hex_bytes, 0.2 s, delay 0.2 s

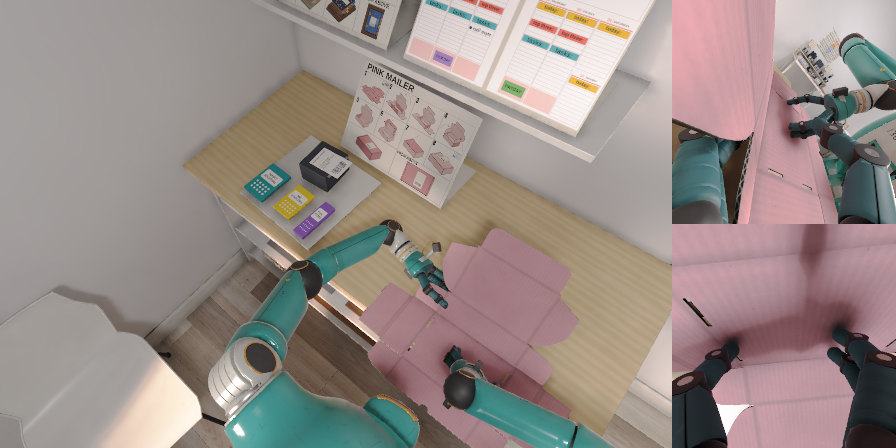R 231 1169 314, 30 86 40, -74 -5 67, 101, tips 0 -59 145, 12 60 147, -12 57 147. L 185 1120 481, 59 17 -79, -48 -71 -51, 61, tips 0 40 146, 12 -37 146, -12 -40 147. Base. Camera 1190, -8 84 54, 100 9 0

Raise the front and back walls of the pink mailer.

8008008007FC8098075668007E07F680080080080081B7F876084F7F28BF7D19908C0800800800800800800800800800800800800
